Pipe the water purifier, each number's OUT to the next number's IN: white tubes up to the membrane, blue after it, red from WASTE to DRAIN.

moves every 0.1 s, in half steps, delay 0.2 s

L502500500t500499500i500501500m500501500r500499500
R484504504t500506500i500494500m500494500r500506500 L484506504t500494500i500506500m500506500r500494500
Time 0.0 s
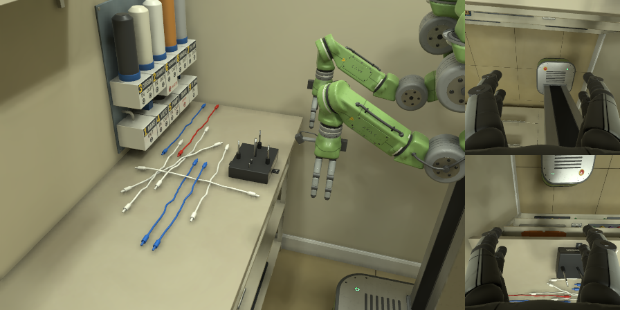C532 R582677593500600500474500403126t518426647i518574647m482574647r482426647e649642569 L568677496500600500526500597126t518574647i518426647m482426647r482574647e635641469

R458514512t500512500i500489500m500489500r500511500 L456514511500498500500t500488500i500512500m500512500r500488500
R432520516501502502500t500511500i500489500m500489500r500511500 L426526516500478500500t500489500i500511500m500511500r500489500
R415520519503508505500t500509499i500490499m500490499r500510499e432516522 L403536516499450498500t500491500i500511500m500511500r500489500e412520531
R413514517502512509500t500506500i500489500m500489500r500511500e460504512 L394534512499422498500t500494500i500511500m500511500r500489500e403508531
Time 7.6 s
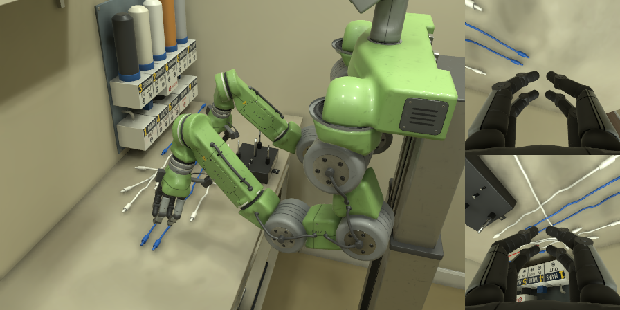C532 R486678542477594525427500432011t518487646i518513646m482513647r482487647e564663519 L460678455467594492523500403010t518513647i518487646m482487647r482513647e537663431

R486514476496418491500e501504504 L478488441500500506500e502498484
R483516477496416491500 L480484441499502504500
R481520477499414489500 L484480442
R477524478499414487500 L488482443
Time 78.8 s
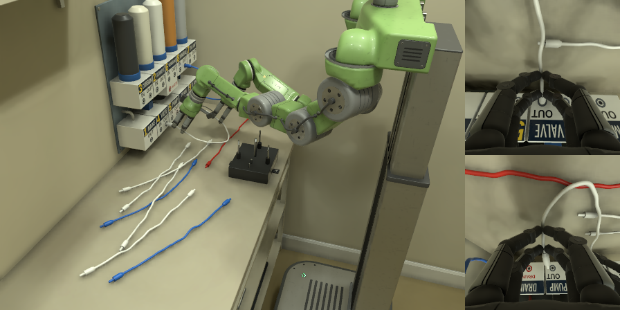C532 R489700635452586515470500405000t519493648i518509648m482510648r482494648e583674594 L452699612453587514471500404000t519506647i518490648m482492647r482508648e529645544

hold
L499496498
L511498497
L509500496
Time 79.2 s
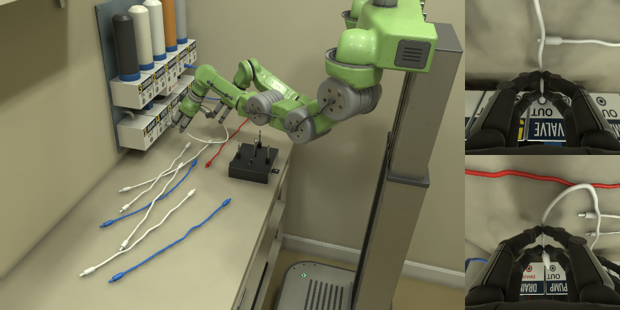C532 R489700636452587515470500405000t519493648i518509648m482510648r482494648e583674594 L451699613453587514470500404000t519506647i518490648m482492648r482508648e530645544

hold
hold
hold
L505498497
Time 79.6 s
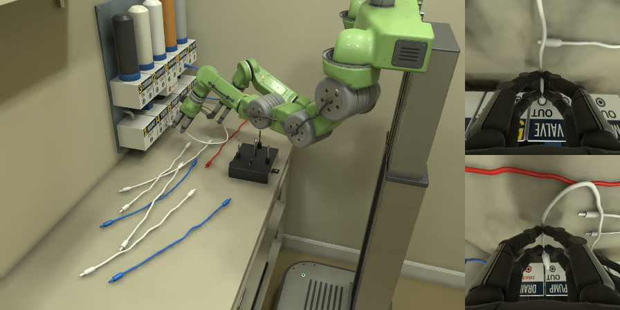C532 R488701636452587515470500405000t519493648i518509648m482510648r482494648e583674594 L452699612452587515471500404000t519506647i518491648m482492648r482508648e531647543

L503498497
Lt500461469i500552452m500552452r500448452
Lt500471480i500542469m500541469r500459469
L505496497t500492493i500517490m500516490r500484490
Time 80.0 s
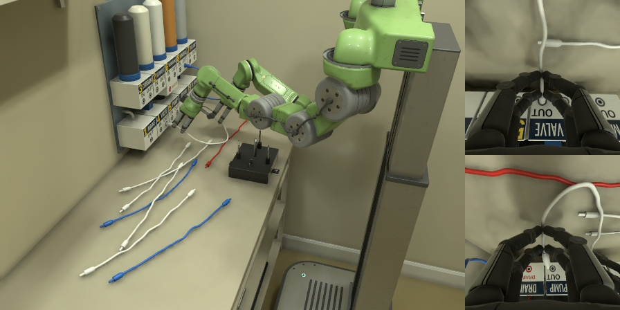C532 R488701636452587515470500405000t519493648i518509648m482510648r482494648e583674594 L452699612452587515470500404000t519506647i518491648m482492648r482508648e531647543

Lt500506499i500498499m500497499r500503499
Lt500507500i500495500m500495499r500505499
Lt500506500i500494500m500494499r500505499
Lt500505500i500494500r500504499
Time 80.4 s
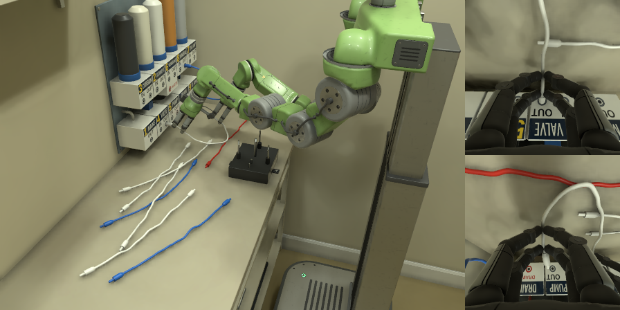C532 R488701636452587515470500405000t519493648i518509648m482510648r482494648e583674594 L452699612452587515471500404005t519511646i518490646m482490647r482511647e531647543

Lt500501500i500498500m500499500r500502500
R497498495 L503492497t500499500r500500501
R478498488500498500500 L517470492i500501500
R458496479 L531446485500498498500r500499500
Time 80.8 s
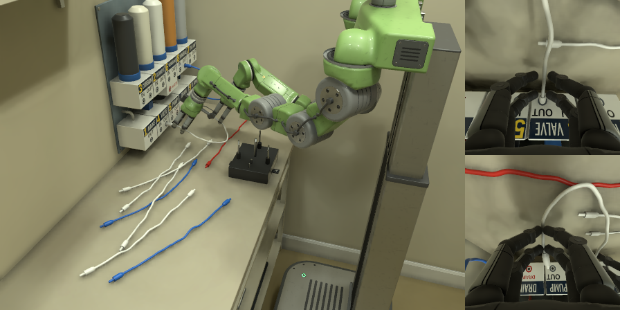C532 R489701636452587515470500405000t519493648i518509648m482510648r482494648e583674594 L453699612452586515471500404013t519515646i518485646m482486646r482514646e531647543

R444494469500498502500 L538436466500486494500
R435500463 L536440447499474489500
R427512461 L534450422497464487500
R428522459500500500500 L533460403498458485500
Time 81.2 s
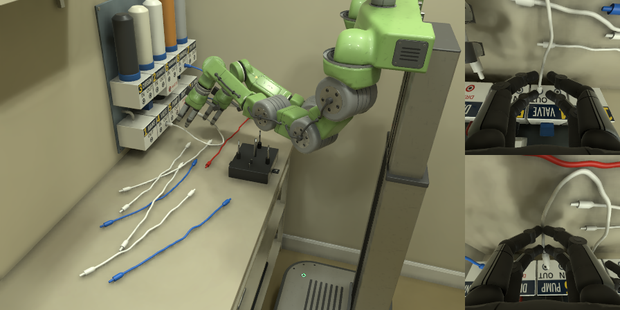C532 R479700631452587514471500404000t519493648i518509648m482510648r482494648e578673595 L459688608453588512476501403012t519514646i518486646m482487646r482513647e534647540

R435528463500502500500 L535470395498456485500
R452528469 L535474397498456485500
R476516481 L531480413499462487500
R494504492 L525486434498470491500
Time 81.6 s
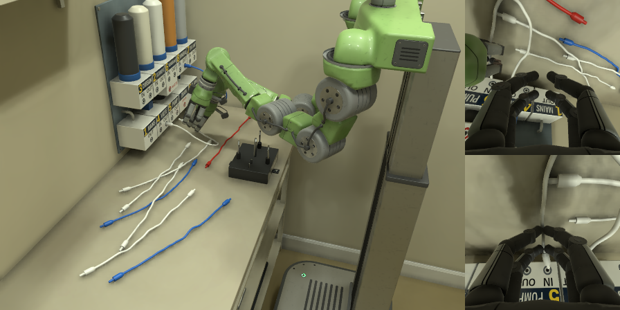C532 R464706623453587515470500404000t519493648i518509648m482510648r482494648e566671594 L467680586462592498508501400011t519514646i518486646m482487646r482513647e538647531

L516494463498482493500
L506496485
L501498496
hold
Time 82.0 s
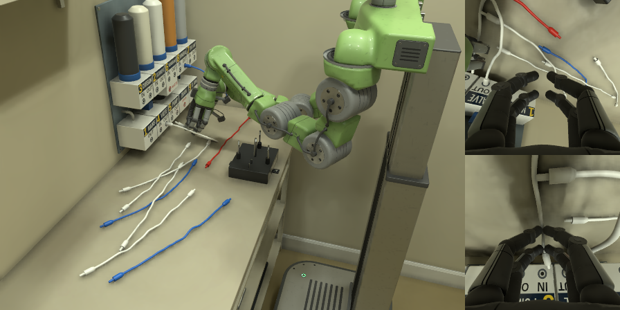C532 R463707622452587515470500404000t519493648i518509648m482510648r482494648e565671594 L470679577466594493522501402011t519514646i518486646m482487646r482513647e540647528

hold
hold
L503498497
R500498500
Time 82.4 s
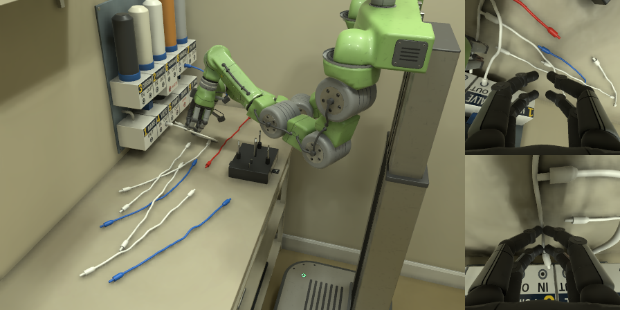C532 R462707623452587515471500404000t519493648i518509648m482510648r482494648e565671594 L470679577467594492522500403011t519514646i518486646m482487646r482513647e540646528

R490494514
R478490531
R474486528
R481488512
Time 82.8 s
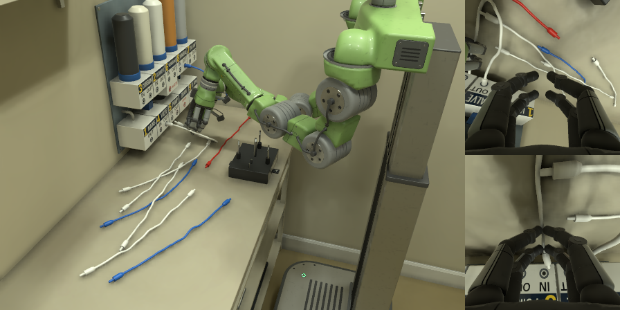C532 R460706626452587515471500404000t519493648i518509648m482510648r482494648e563669596 L470679577467594492522500403011t519514646i518486646m482487646r482513647e540646528

R490484498
R498478491
R499472489
R494468490
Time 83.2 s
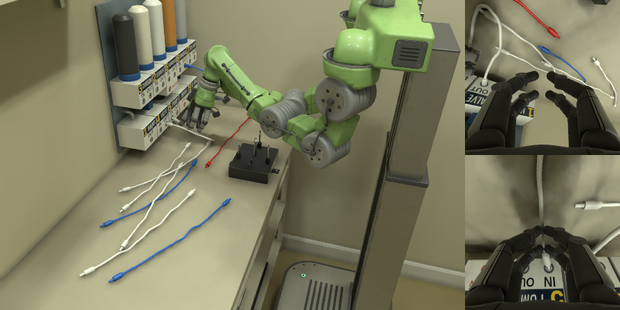C532 R458705627453587514470500404000t519493648i518509648m482510648r482494648e560667597 L470679577467594492522500403011t519514646i518486646m482487646r482513647e540646528

R484466496
R475468500
R470472505
R466474506
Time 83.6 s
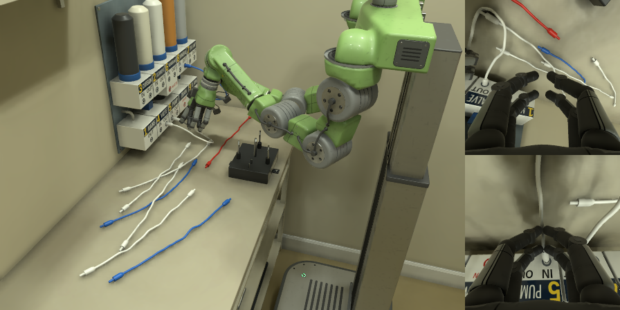C532 R458701626454588514470499405000t519493648i518509648m482510648r482494648e558665597 L471678577467594492522500403011t519514646i518486646m482487646r482513647e539646528

R469480509
hold
hold
hold
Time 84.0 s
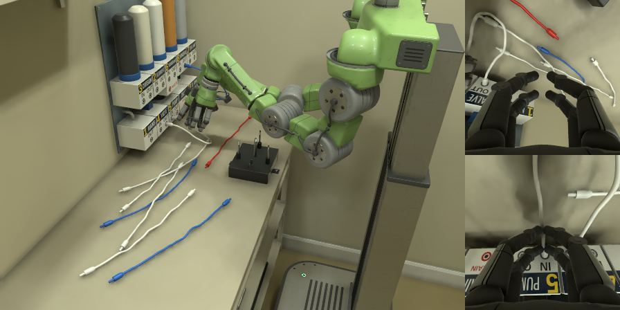C532 R456699626454588514471499404000t519493648i518509648m482510648r482494648e556664597 L471678577467594492522500403011t519514646i518486646m482487646r482513647e539646528

R498494501
R510498494
R507500496
R505498497
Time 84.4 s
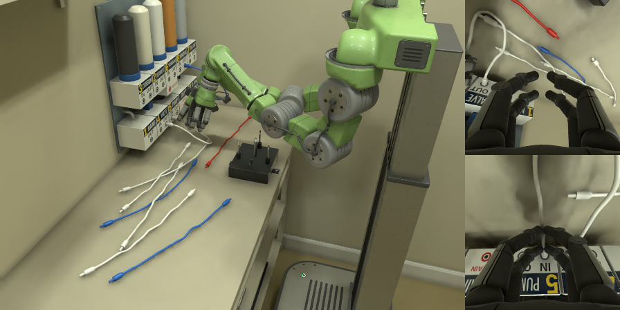C532 R457699626453587514471500404000t519493648i518509648m482510648r482494648e558665597 L470679577467594492522500403011t519514646i518486646m482487646r482513647e539646528

hold
hold
Ri500446449
Rt500535474i500452460m500452461r500546460
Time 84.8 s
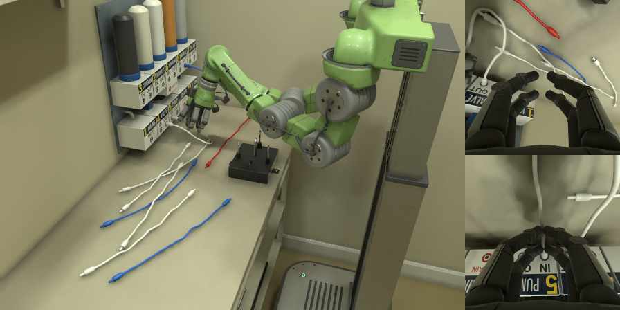C532 R457699626452587514471500404000t519493648i518509648m482510648r482494648e559666596 L470679577467594492522500403011t519514646i518486646m482487646r482513647e539646528

Rt500516489i500475484m500474484r500523484
Rt500498498i500499497m500498497r500498497
Rt500494499i500505499m500504499r500493499
Rt500494499i500507499m500504499r500493499
R502498499t500495500i500507500
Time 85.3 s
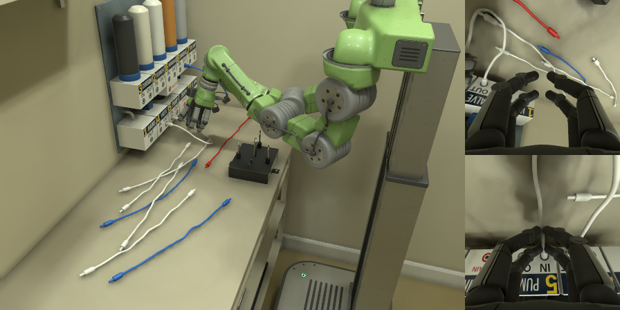C532 R457699626452587514471500404002t519491647i518508646m482511647r482492647e559666596 L470679577467594492522500403011t519514646i518486646m482487646r482513647e540646528

Rt500497500i500503500r500498500
R503498497i500500501 L501500496
R514476493m500499500 L489502479502496499500
R527450490t500501500i500499500 L476506457505488495500
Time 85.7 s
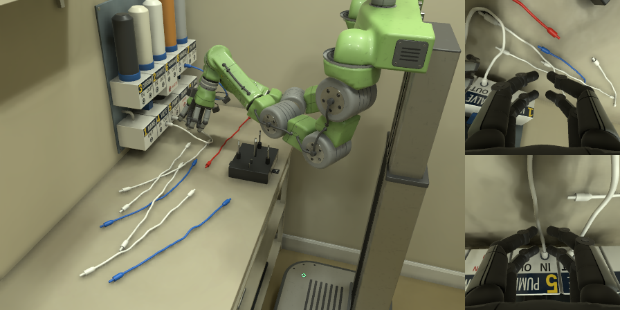C532 R457699626452587515470500404014t519485646i518515646m482514646r482486646e559666596 L470679577467594492522500403011t519514646i518486646m482487646r482513647e540646528

R531438485499510498500t500502500 L460512432509478490500
R527444482496522493500 L444522413511470488500
R517458473491540487500 L433528406512466486500e453502465
R505472464486556484500 L429534406510464486500e449500466
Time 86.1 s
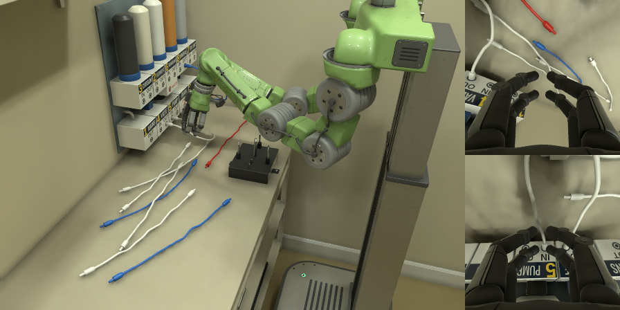C532 R461691624453587515468499405012t519485646i518514647m482513646r482486646e561665595 L465680570471595493531502405011t519514646i518486646m482487646r482513647e537647524

R495490455484566483500 L426536409509462488500e444498467
R491506448482570483500 L428542411511460488500e444498467
R490516442481572485500e462472488 L428540411511460490500e441498464
R493522440479572486500 L430542412511460490500
